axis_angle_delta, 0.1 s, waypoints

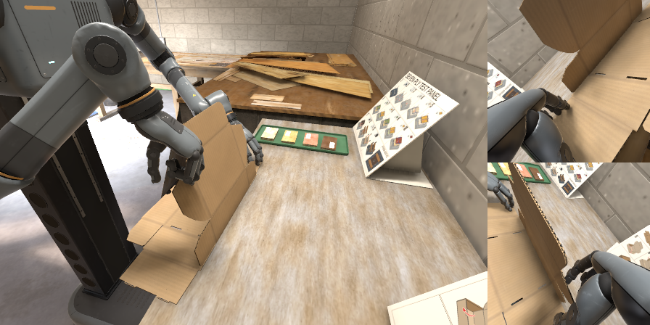R 414 -152 194, -25 -10 -96, 90 34 -26, 29, tips 16 15 124, 26 78 125, 6 44 75, -13 40 67. L 435 239 9, 12 -5 -99, -89 44 -13, 96, tips 16 12 121, 29 -106 123, 6 -110 124, -18 -107 121. Base. Camera 632 -460 454, -22 82 -53, 96 26 0

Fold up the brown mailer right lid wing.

right position: -3.8 0.1 -2.0; rotation: 0.01 0.11 0.99 6.1; gripper: 2.9; thumb: 0.0 0.0 0.0; index: 0.0 -0.1 -0.1; middle: 0.0 0.0 -0.1; ring: 0.0 0.0 0.0
left position: -0.1 0.0 -0.9; rotation: 0.16 0.97 0.20 1.8; gripper: 8.9; thumb: 0.8 -0.6 0.2; index: 0.0 0.0 0.0; middle: 0.0 0.6 0.2
base: 0.0 0.0 0.0
